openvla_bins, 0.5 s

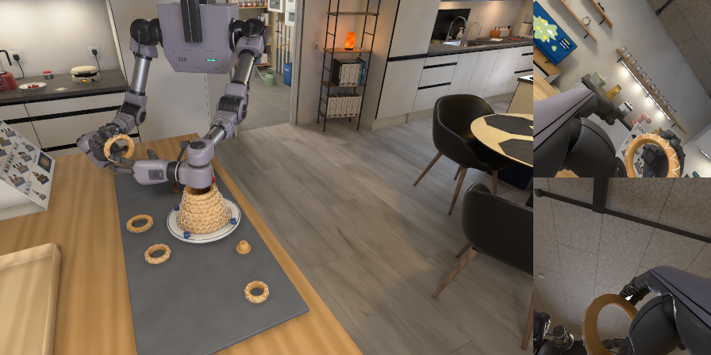R -472 -95 1003, 73 37 -58, -9 -78 -62, 86, tips 15 -3 124, 25 98 126, 5 98 126, -12 43 56, -28 40 50. L -410 -64 955, -74 -36 57, 67 -29 68, 96, tips 15 12 123, 26 -103 125, 5 -106 125, -11 -40 66, -27 -38 60. Base. Camera 1583, 1 -85 -53

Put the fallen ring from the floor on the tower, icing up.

128 128 128 128 128 128 187 128 128 128 128 128 128 128 128 128 128 128 128 128 128 128 106 118 145 131 115 122 255 128 128 128 128 128 128 128 128 128 128 128 128 128 128 128 128 128 128
